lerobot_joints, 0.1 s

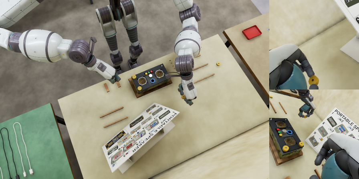R joints 43 79 -53 139 54 -54 31, 439 -237 193, -1 0 -100, 83 55 0, 15, tips 24 34 133, 26 83 135, 9 55 92. L joints 36 25 -36 104 12 -84 44, 695 126 78, 1 0 -100, -99 -10 -1, 9, tips 24 -37 133, 26 -77 136, 9 -55 81. Torso joints 568. Base. Camera 861 -262 1185, -29 12 -95, 41 91 -1
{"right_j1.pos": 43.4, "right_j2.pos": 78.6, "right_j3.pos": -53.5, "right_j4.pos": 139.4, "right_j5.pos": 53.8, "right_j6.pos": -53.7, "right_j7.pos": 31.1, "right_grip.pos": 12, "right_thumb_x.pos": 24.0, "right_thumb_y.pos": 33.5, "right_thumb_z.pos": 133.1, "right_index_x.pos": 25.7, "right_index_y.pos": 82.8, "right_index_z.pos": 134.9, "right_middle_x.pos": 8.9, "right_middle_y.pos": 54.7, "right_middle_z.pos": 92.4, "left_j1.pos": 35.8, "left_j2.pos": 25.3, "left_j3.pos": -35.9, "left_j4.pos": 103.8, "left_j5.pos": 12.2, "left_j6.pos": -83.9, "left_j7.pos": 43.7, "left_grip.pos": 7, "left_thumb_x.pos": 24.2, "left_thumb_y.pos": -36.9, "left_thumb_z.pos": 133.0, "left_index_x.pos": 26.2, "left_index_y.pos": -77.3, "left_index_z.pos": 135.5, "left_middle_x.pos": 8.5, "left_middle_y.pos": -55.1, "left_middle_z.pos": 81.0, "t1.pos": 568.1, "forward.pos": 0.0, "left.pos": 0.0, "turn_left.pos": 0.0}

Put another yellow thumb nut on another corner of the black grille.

{"right_j1.pos": 43.4, "right_j2.pos": 78.6, "right_j3.pos": -53.5, "right_j4.pos": 139.4, "right_j5.pos": 53.7, "right_j6.pos": -53.7, "right_j7.pos": 31.2, "right_grip.pos": 12, "right_thumb_x.pos": 23.8, "right_thumb_y.pos": 33.4, "right_thumb_z.pos": 133.0, "right_index_x.pos": 26.3, "right_index_y.pos": 83.0, "right_index_z.pos": 134.9, "right_middle_x.pos": 8.9, "right_middle_y.pos": 54.7, "right_middle_z.pos": 92.5, "left_j1.pos": 33.5, "left_j2.pos": 24.7, "left_j3.pos": -35.7, "left_j4.pos": 109.0, "left_j5.pos": 8.3, "left_j6.pos": -90.3, "left_j7.pos": 48.6, "left_grip.pos": 0, "left_thumb_x.pos": 25.1, "left_thumb_y.pos": -39.8, "left_thumb_z.pos": 132.2, "left_index_x.pos": 26.7, "left_index_y.pos": -73.9, "left_index_z.pos": 134.3, "left_middle_x.pos": 8.5, "left_middle_y.pos": -55.2, "left_middle_z.pos": 81.0, "t1.pos": 568.2, "forward.pos": 0.0, "left.pos": -0.1, "turn_left.pos": 0.0}
